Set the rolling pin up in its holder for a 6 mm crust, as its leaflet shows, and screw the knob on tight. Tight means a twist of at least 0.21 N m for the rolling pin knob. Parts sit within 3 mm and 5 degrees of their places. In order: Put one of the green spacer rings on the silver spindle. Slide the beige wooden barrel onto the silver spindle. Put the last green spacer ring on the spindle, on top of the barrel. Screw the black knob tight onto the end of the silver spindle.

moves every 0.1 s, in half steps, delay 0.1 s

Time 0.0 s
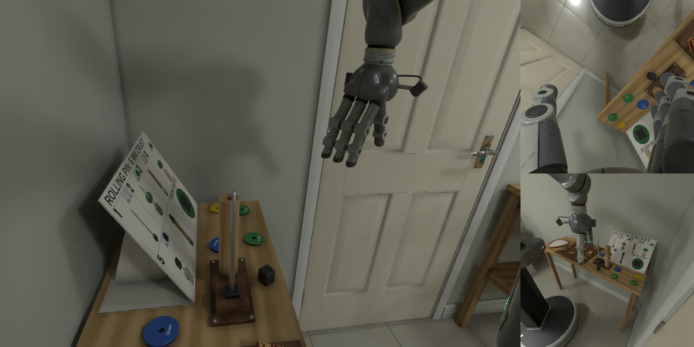C524 R560548414500600500427500432153t500408676i530590678m500590678r470590678e602439334

hold
Ri500503499r500503499
Ri500513494r500513494
Ri500520490r500520490
Ri500527483r500527483
Ri500521485r500521485
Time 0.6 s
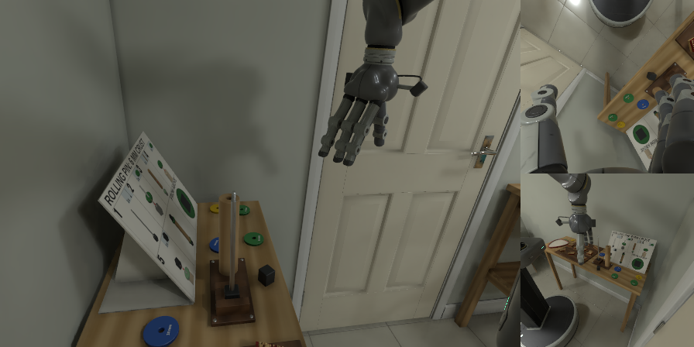C524 R560548414500600500427500432153t500408676i530606671m500590678r470606671e602439334

Ri500514489r500514489
Ri500507494r500507494
hold
Rt500501500m500499500
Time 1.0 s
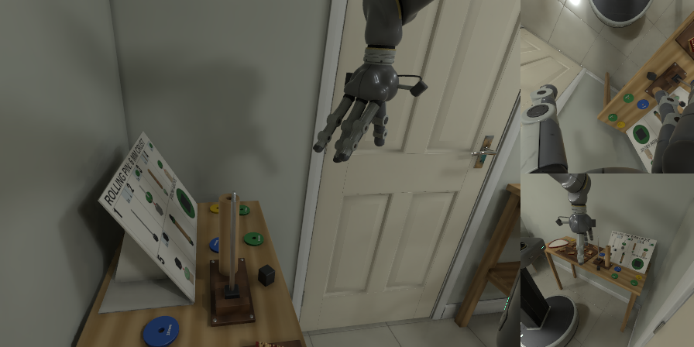C524 R560548414500600500427500432153t500407676i530624658m500590678r470624658e602439334

R491502506t500509500m500491500
R479502518t500512500m500488500
R461510532502498501500t500511499m500489499
R441522546502498504500t500509499m500490499
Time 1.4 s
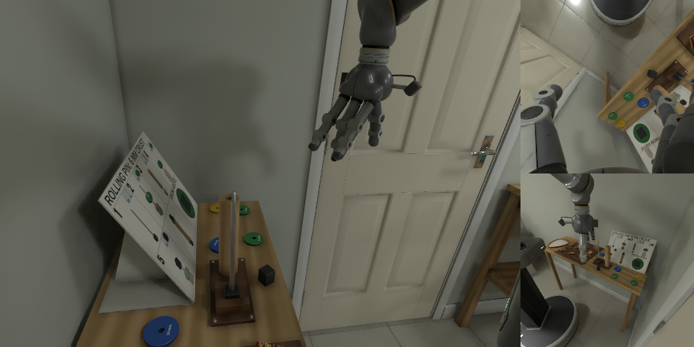C524 R557548417500600500427500431139t500417677i530625657m500579679r470625657e599439335

R431534554504498505500t500507500m500489500
R428544559506496506500t500507500m500488500
R429552557506496509500t500507500m500488500
R430556555508496510500t500507500m500488500
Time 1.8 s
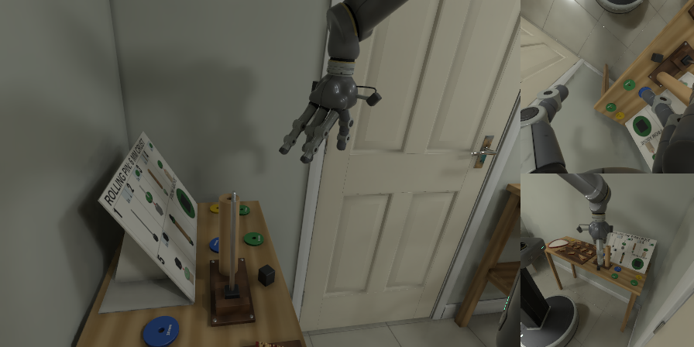C524 R541557429497600502429499430116t500426676i530625657m500566678r470625657e586445345

R433558555508496510500t500508500m500488500
R434560553508494510500t500508499m500488500e451544545
R435564551508494510500t500509500m500488497e454548544
R436566550508496510500t500509500m500488491e460550546
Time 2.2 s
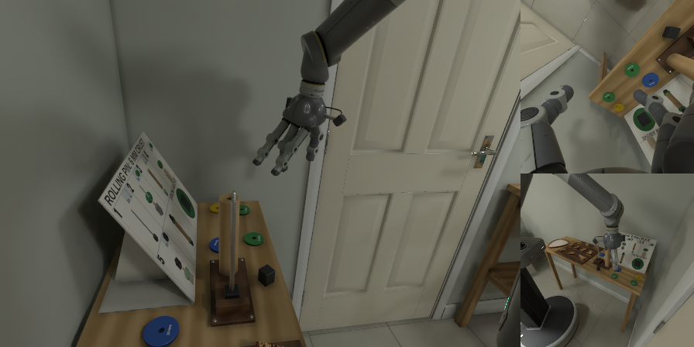C524 R526570441491599506431499427093t500435676i530625657m500551678r470625657e573455356

R438568551507496511500t500510500m500492493e463554548
R439568549507494511500t500510500m500495493
R440570547508494510500t500510500m500498495
R440572547508496510500t500510495
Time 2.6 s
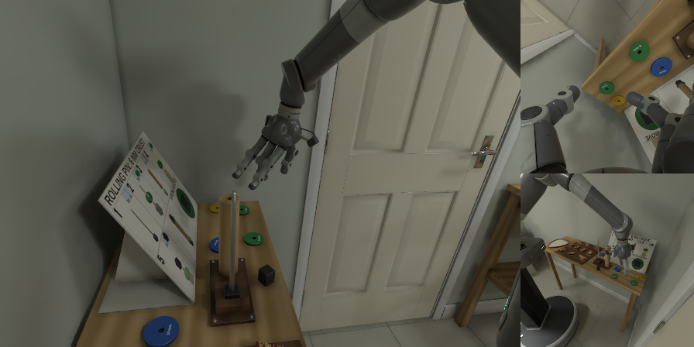C524 R512585452484598510434497425071t500445676i530625657m500539669r470625657e564468367

R441576546506496509500t500512489
R444576545505496510500t500507495m500497499
R446576542505496510500t500504503i500496504m500492498r500496504
R451574538506496509500t500501497i500501500m500501500r500501500
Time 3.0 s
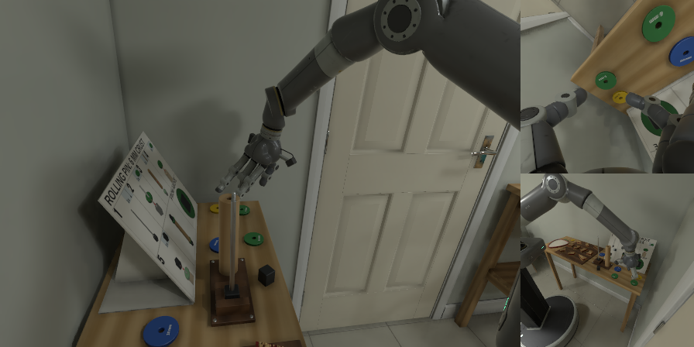C524 R499602462479597512437496423057t500457669i530625657m500537666r470625657e558484378

R459562528506498506500t500503497i500499500m500499500r500499500
R473544521504500505500t500506496i500497502m500495499r500497502
R485524512t500500496i500501499m500502500r500501499
Rt500498497m500504501
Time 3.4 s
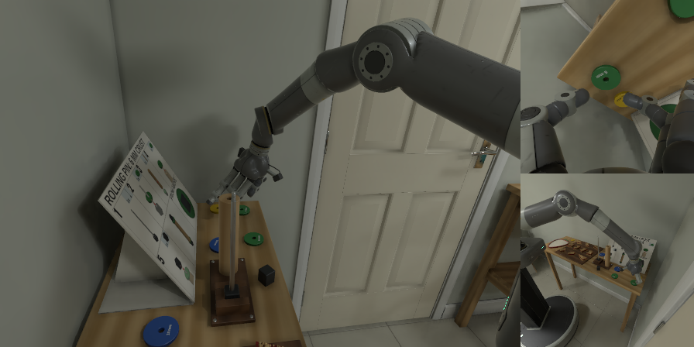C524 R491615468476596514438496422048t500462667i530618662m500533665r470618662e555500385

Rt500497497i500508493r500508493
Ri500505496r500505496
R500500500502498501500t500499500i500503497r500503497
R499508502
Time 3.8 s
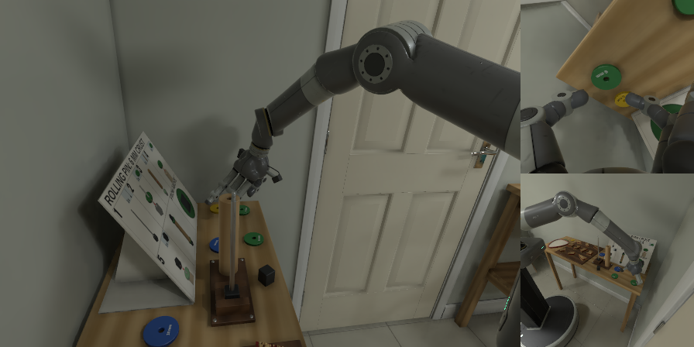C524 R491615468475596515438496422055t500460664i530624657m500538666r470624657e555500385

R497522501e491516499
R498532499
R498538499
R500534500
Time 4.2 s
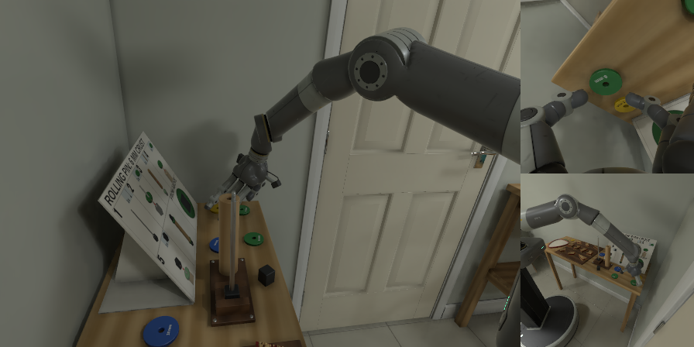C524 R491620468475596515439496421056t500459664i530625657m500538666r470625657e553503385

R500526500t500500499m500500499
R500518500t500505494m500495494
R500512500
Rm500496496
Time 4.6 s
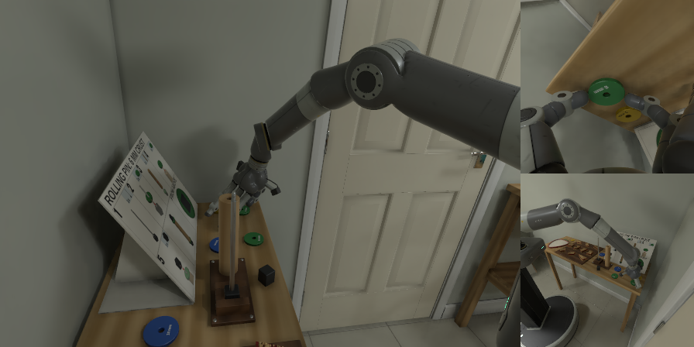C524 R491626468475596515439496421050t500462661i530625657m500535662r470625657e553507387

R501504498m500501500
Rt500498504i500498502m500498500r500498502
Rt500499505i500493506m500495499r500493506
Rt500500504i500493506r500493506
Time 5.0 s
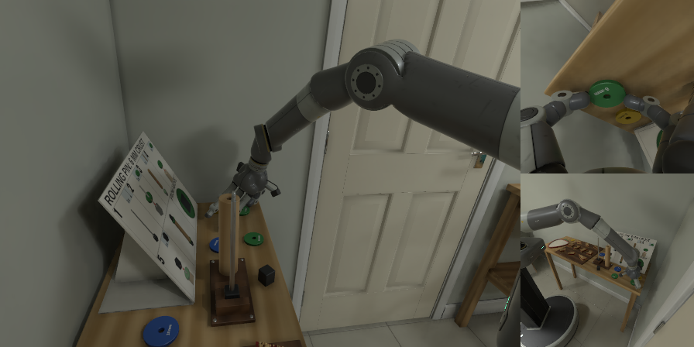C524 R491626468474595515439496421048t500463660i530624658m500534661r470624658e553508387

Rt500503500i500492506m500495498r500492506
Ri500492506r500492506
R499498502i500492506r500492506
R499490502i500492505r500492505
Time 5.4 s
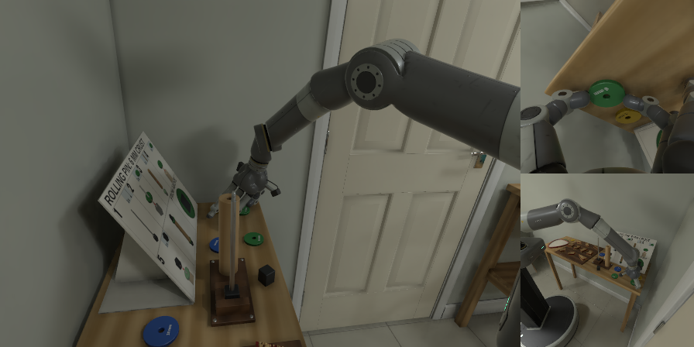C524 R491626468475596515439496421048t500463661i530616664m500533661r470614666e553507387

R498482499t500503498i500492505m500494498r500492505
R499474494t500504496i500492505r500493504
R493460484i500492505r500493504
R489446472500502500500
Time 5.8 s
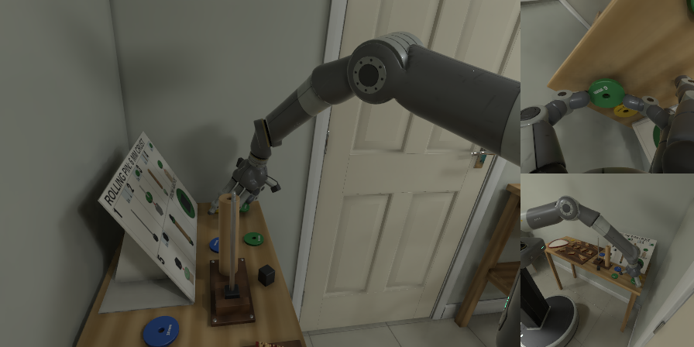C524 R490621467474595515439496421047t500462660i530606671m500533660r470605671e553505386

R484430462
R482420449
R481420439499502497500e492432441
R482422435e491436435
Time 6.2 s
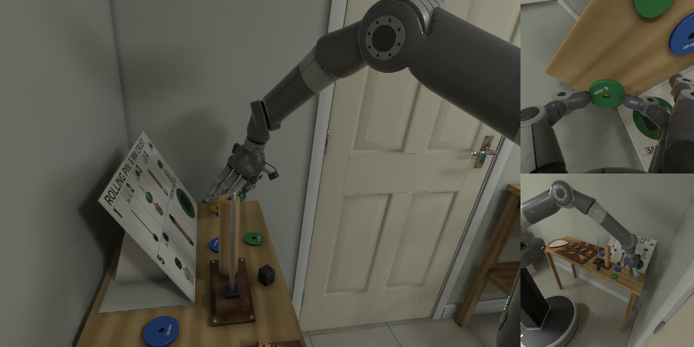C524 R487606457474595516438496422048t500463659i530601673m500533661r470601673e553491378

R484426431501502498500
R486428428500504500500
R488430424498504499500
R491432424499502497500
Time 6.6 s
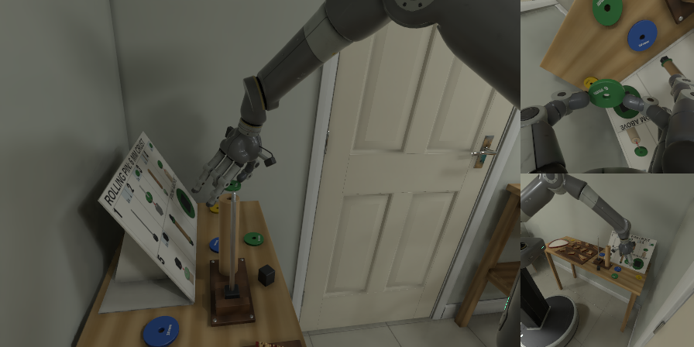C524 R483589442474595517436497423048t500463659i530601674m500533661r470601674e553476364

R491436419499502497500
R495438417499502497500
R498440416499502497500
R501442416499502497500e523456432
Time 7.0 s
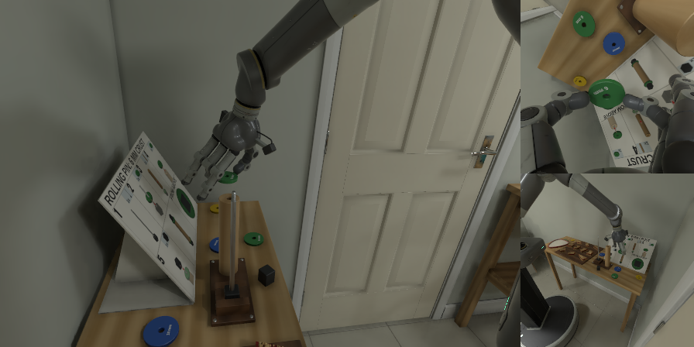C524 R482575424475595518435497424048t500463659i530601674m500533661r470601674e557463349

R504444415e528460433
R505446413499502497500
R508450411
R511452410501502498500
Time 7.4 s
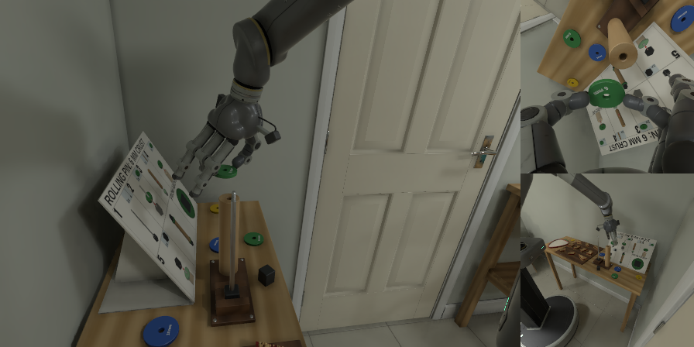C524 R483563404476595518434498425048t500463659i530601674m500533661r470601674e564454335

R516452411
R520454411498502499500
R521458414
R523462418
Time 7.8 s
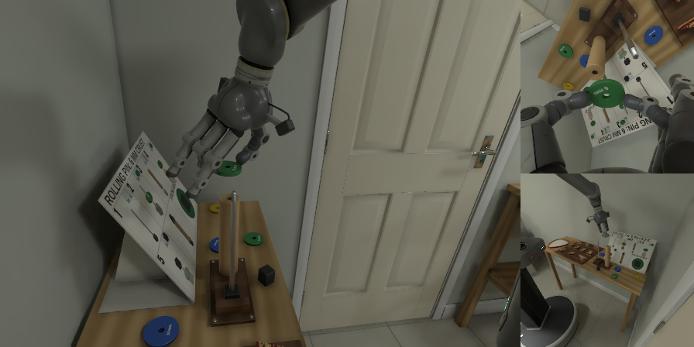C524 R487552384476595519433498426048t500463659i530601674m500533661r470601674e577445324

R521470433
R515478453
R507490474
R501496491
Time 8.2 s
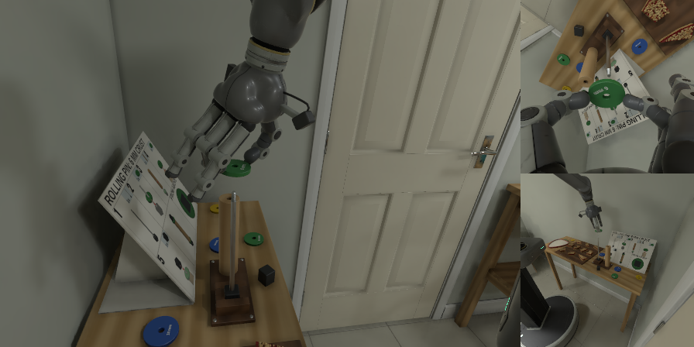C524 R491546371476595519433498426048t500463659i530601674m500533661r470601674e588441320

hold
hold
R500502500
R500516500499500497500t500505499i500498501m500492497r500498501
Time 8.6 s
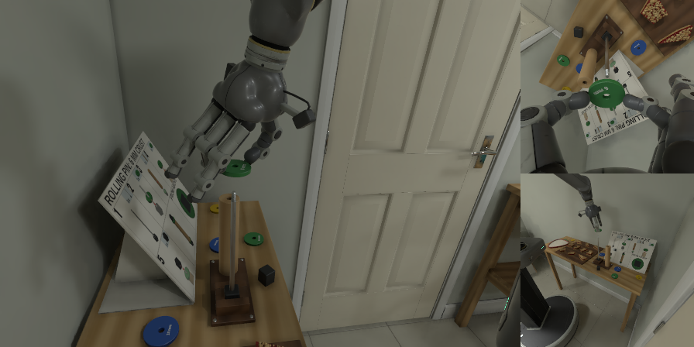C524 R491546371477596518433498426048t500463659i530601674m500533661r470601674e589441320

R500532500496500495500i500497501m500491497r500496502
R498542499494500494500t500506498i500497501r500496502
R498544499496500495500i500496502r500496502e465512495
R500536500
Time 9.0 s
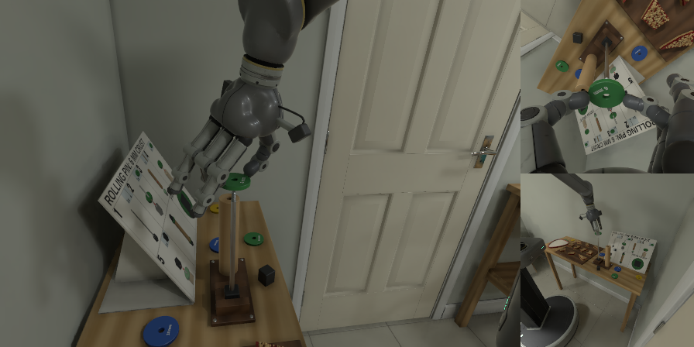C524 R491554371480597516432498426048t500462659i530598675m500533661r470597675e584442320

R501532498i500497501
R502530501
R502530501
R501534498504500505500
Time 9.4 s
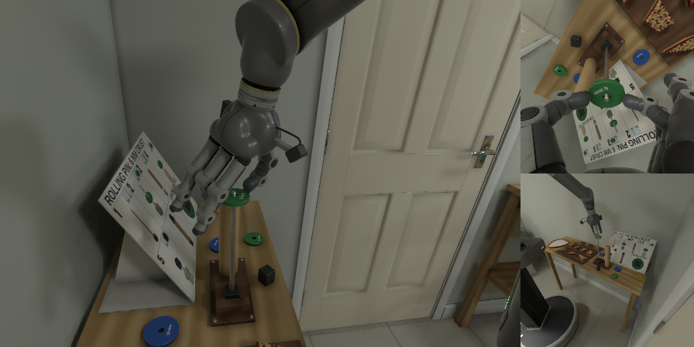C524 R491561371481597515433498426048t500462659i530594676m500533661r470596676e579444319

R501542498508500510500
R504556498515500517500
R504572498521500523500
R505578496518500521500
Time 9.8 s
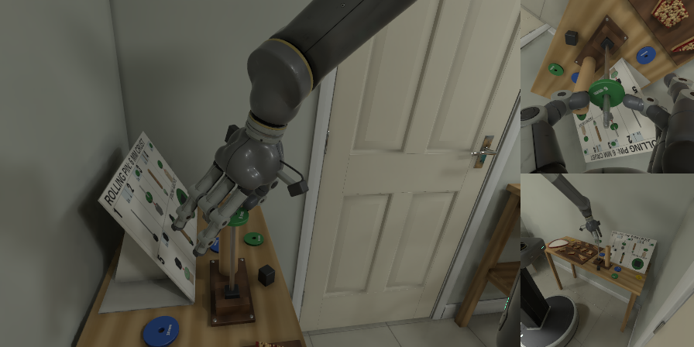C524 R491572371472593524432499426047t500463659i530594676m500533661r470596676e577445318

R502580497512500515500
R500584500
R502586501
R502586501502498501500
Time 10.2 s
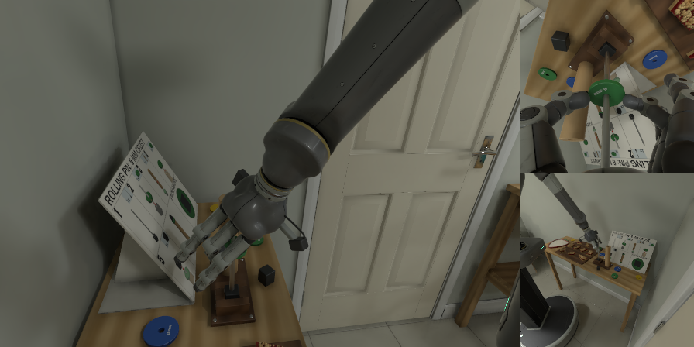C524 R491591370465589530432498426047t500463659i530594676m500533661r470596676e567450315

R501584498
R501574498
R500560500
R502544501
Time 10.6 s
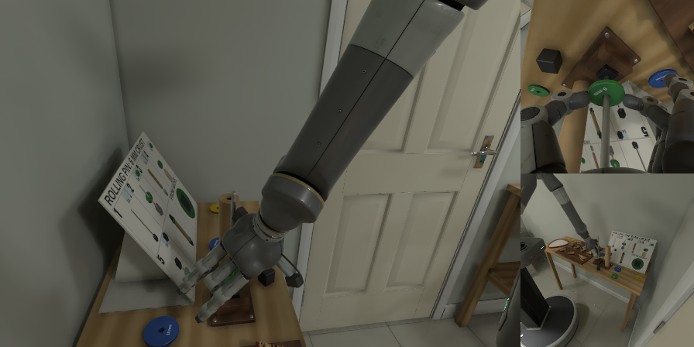C524 R491608370465588531433499426047t500463659i530594676m500533661r470596676e554460318

R502530501t500504498m500493497r500499500
R500516500t500501499m500498499
R500506500t500499501m500501500r500501500
Rt500498504m500502500r500501500
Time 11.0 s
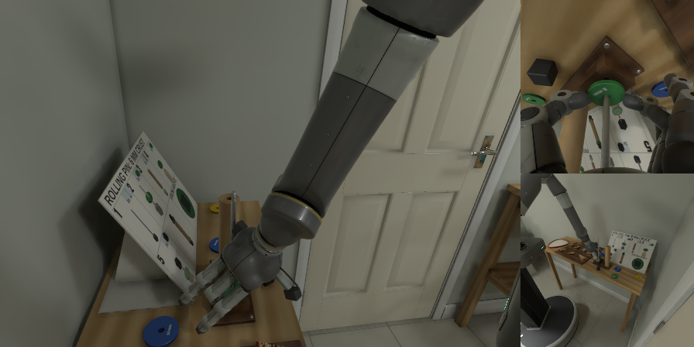C524 R491614371464588531433499426047t500463659i530594676m500533661r470594676e549464320

Rt500497505m500504502
Rt500497505i500514493m500507507r500514492
Ri500517491m500505507r500520488
Ri500520488r500522486
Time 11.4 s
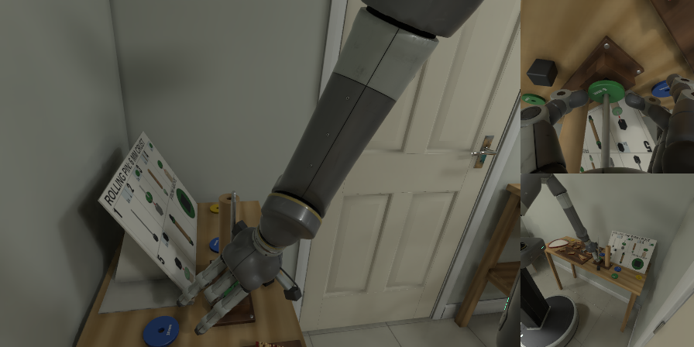C524 R491614371464588531433499426056t500459664i530602673m500539665r470603672e549465320

Rt500499501i500517488m500500501r500515489
Ri500513490r500509493
R503496499r500504496
R504484498i500504497r500505496
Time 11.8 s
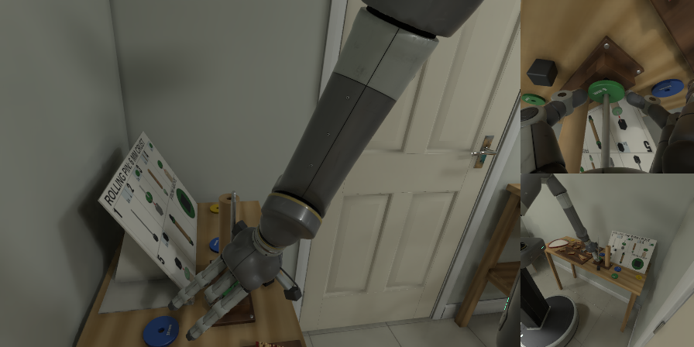C524 R491614370464588531433499426059t500458666i530622659m500540668r470621661e549464320

R505466496r500504496
R509440489498502496500
R510420485494502494500r500501499
R507406488492502490500
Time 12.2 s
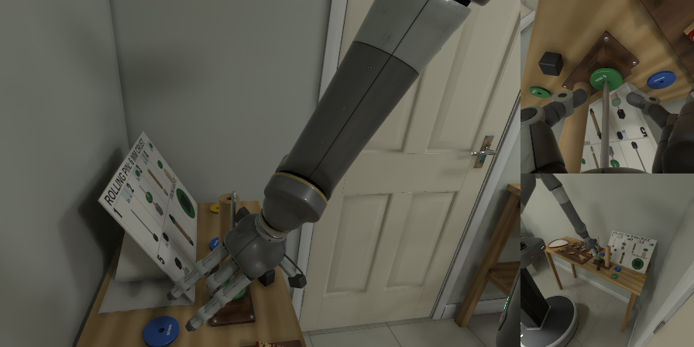C524 R492604369466589530433499426059t500458666i530625657m500540668r470624657e555459318

R502400501488502485500e570454501
R490402520484502481500e548468521
R482410536480502476500e523486535
R477422556478504475500e493506545
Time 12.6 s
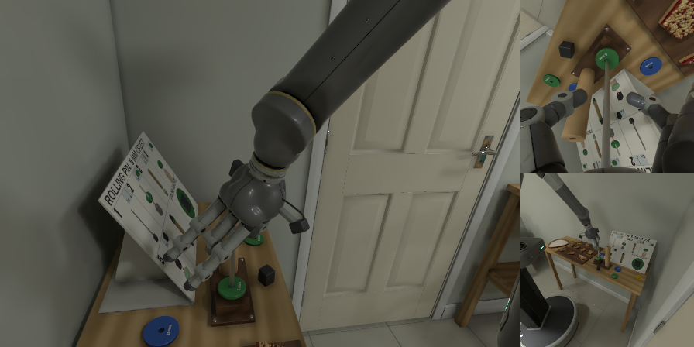C524 R492582370476595521432499427058t500458666i530625657m500540668r470624657e570449319

R473436573478504475500e465524552
R476454584479502477500e448538557
R482470590479502480500
R488484575485502486500
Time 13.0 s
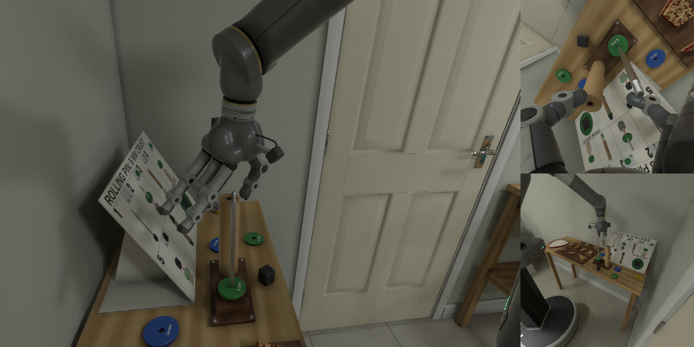C524 R488570386494600506430500428058t500458666i530625657m500540668r470624657e564453330

R496492552491502492500
R500496526496502495500
hold
hold
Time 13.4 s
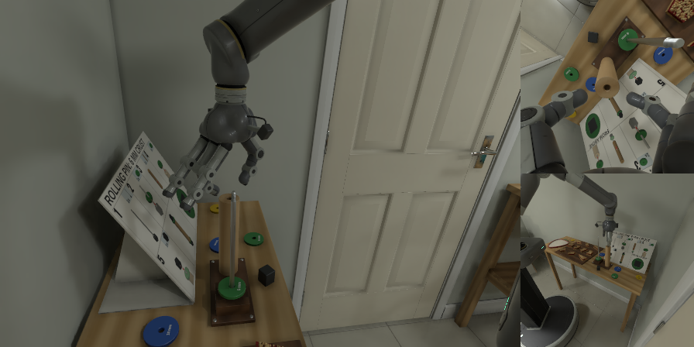C524 R487568395500600500429500429058t500458666i530625657m500540668r470624657e558459339

hold
R500514500t500501498m500498497
R498530499t500502500m500497500
R498548499t500505499i500498502m500493499r500496503
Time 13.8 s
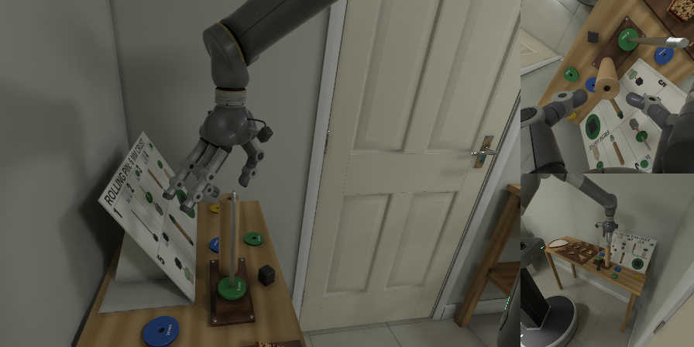C524 R487570395500600500429500429056t500459665i530625657m500538666r470624657e557460339

R497560501t500501499i500500499m500499499r500500499
R498568499t500502500i500499501m500496498r500498501
R498566499t500498499i500501498m500501495r500503498
R500550500t500503494m500498495
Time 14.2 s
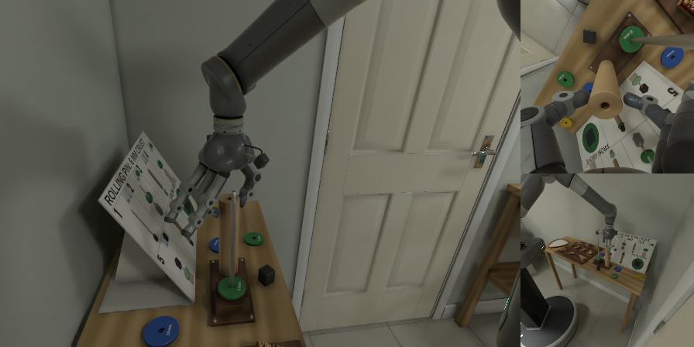C524 R486584395501600500429500429049t500462664i530622660m500534665r470622658e553464341

R500532500
R501516498t500503496m500497499
Rt500497502m500494499
hold
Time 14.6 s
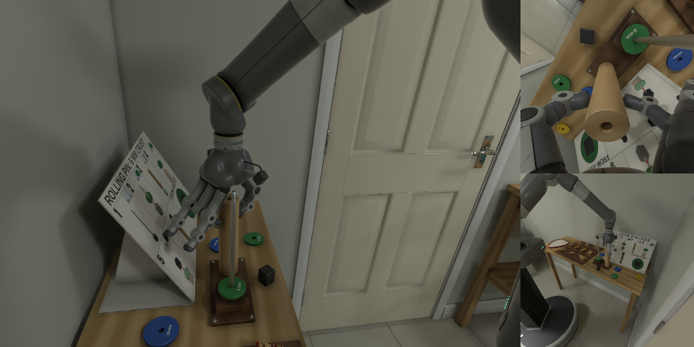C524 R486590395500600500429500429045t500464658i530619662m500532661r470625657e550467342

Rm500494499
Rt500503498m500496498
Rt500511495i500502498m500487494r500497503
Rt500517493i500498501m500479490r500493506
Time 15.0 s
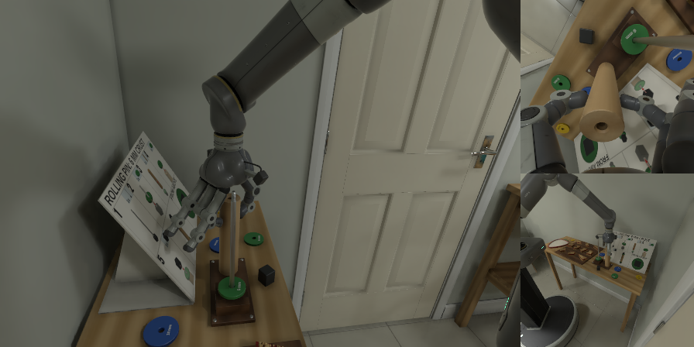C524 R486590395500600500429500429042t500462660i530619662m500527660r470625657e550467342

R500492500t500518493i500495504m500477488r500491508
R500480500t500517492i500495504m500476488r500492506e502494489
R500456500i500497502r500492506
R500436500i500497502r500494505
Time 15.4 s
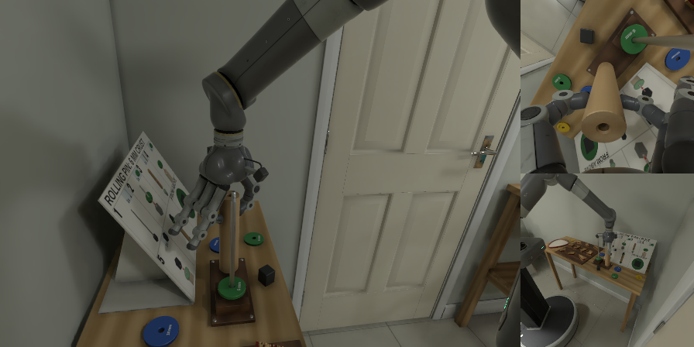C524 R486587395500600500429500429038t500465658i530611668m500526659r470613667e550467341

R502412501
R502398501i500497502r500499500
R500390500i500497502r500498501
R500390500t500515494r500495503
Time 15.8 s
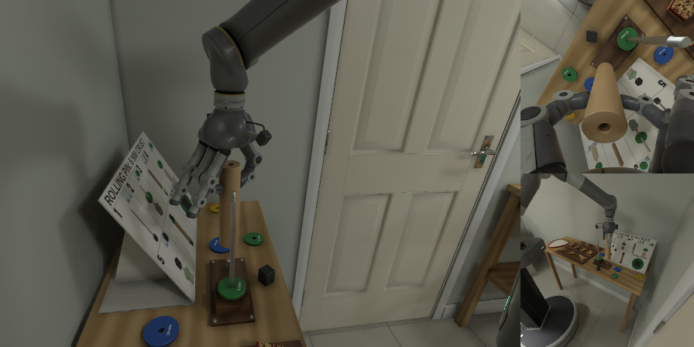C524 R486567395499600500430500429038t500465658i530608670m500526659r470608670e557460339

R500390500r500494503e525480487
R501390498e520484487
R501392491r500496502
R503394483r500495502
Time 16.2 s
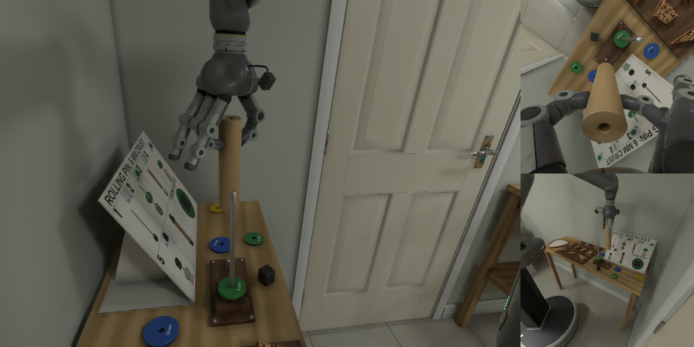C524 R486543394499600500430500429038t500465658i530606671m500526659r470601673e563455336

R506400475
R507410466r500496502
R507428455r500497501
R508448446
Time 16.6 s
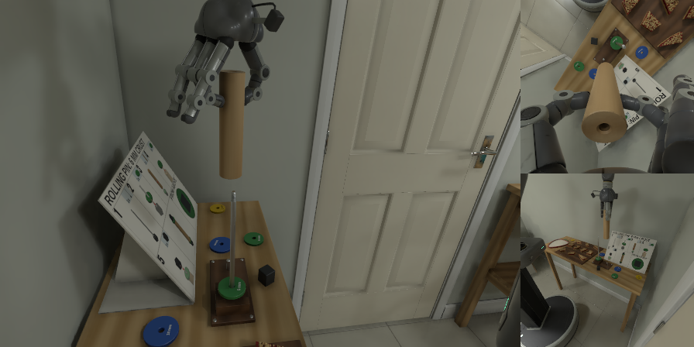C524 R487522388499600500430500429038t500465658i530606671m500526659r470597676e569450334

R508470441
R507486443
R506496452
R506498464
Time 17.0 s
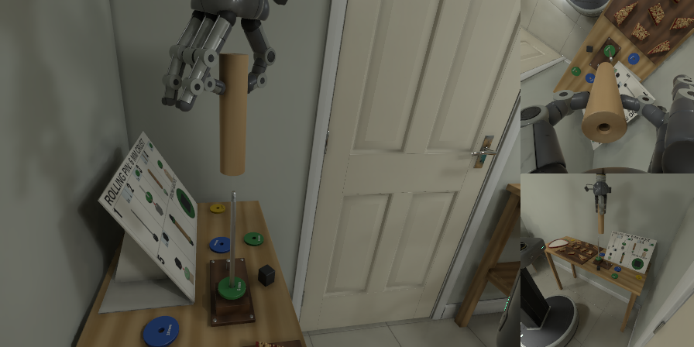C524 R489516376500600500429500429038t500465658i530606671m500526659r470594676e575447329

R505498473
R503498480
R502500489
hold
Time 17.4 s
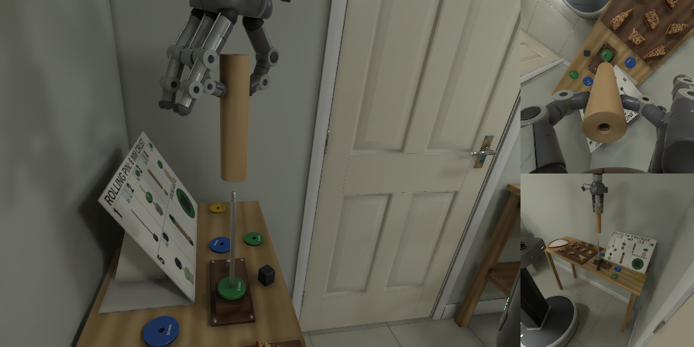C524 R490516370500600500429500429038t500465658i530606671m500526659r470594676e578445326

Rm500475487
hold
hold
R501508498
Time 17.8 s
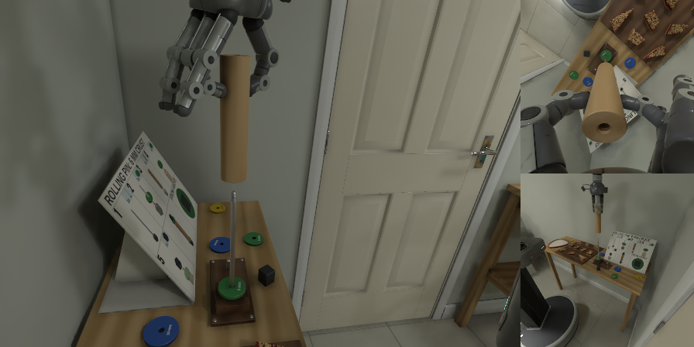C524 R490517370500600500429500429038t500465658i530606671m500526659r470594676e578445326

R500518500
R500522500
R502524501
R502522501
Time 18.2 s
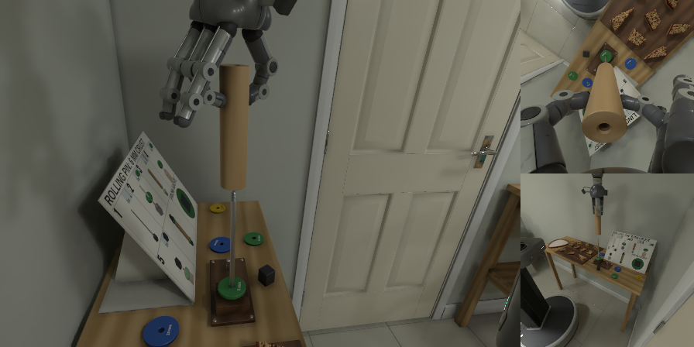C524 R490521370500600500429500429038t500465658i530606671m500526659r470594676e578445326

R500520500
R500518500
R500514500
R501508498
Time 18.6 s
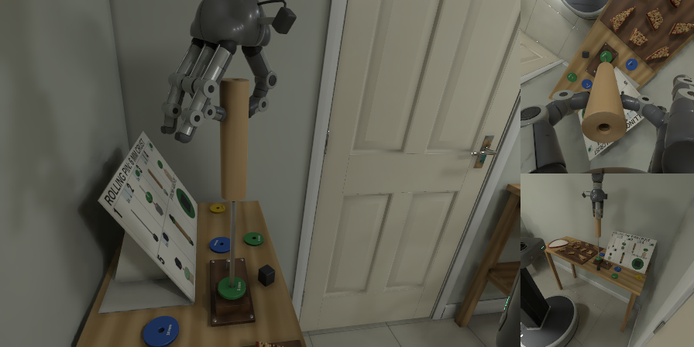C524 R490526370500600500429500429038t500465658i530606671m500526659r470594676e578445326

R503502499
hold
hold
R499514502
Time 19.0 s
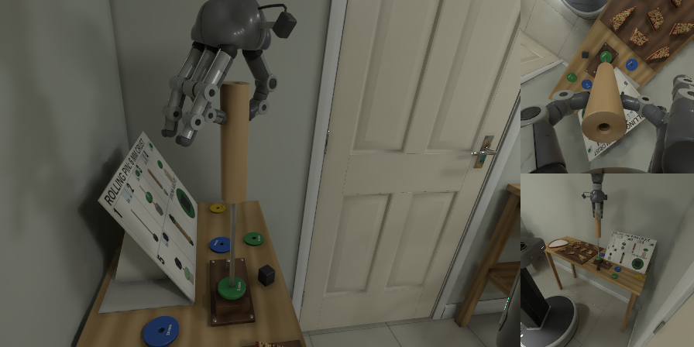C524 R490526370500600500429500429038t500465658i530606671m500526659r470594676e578445326

R501530503e493502493
R502546501499500502500
R502558501
R502576501
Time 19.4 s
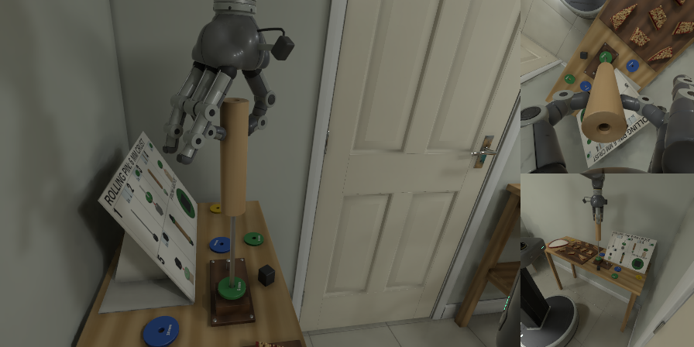C524 R490535370500600499429499429038t500465658i530606671m500526659r470594676e576446326

R499590502
R500598500
R502596501
R502594501
